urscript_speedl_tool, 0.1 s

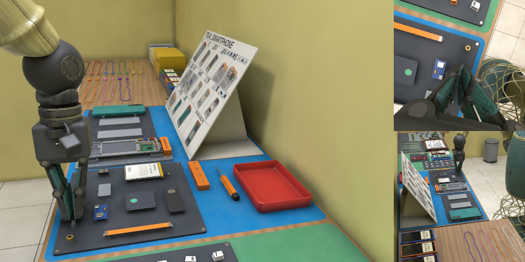R -207 330 446, 3 99 -14, -98 0 -22, 7. Camera 359, 1 39 92, 100 -2 0

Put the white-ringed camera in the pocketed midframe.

speedl(in_tool([-0.001, 0.000, -0.061, 0.00, 0.00, 0.00]), a=5)
rq_move(245)
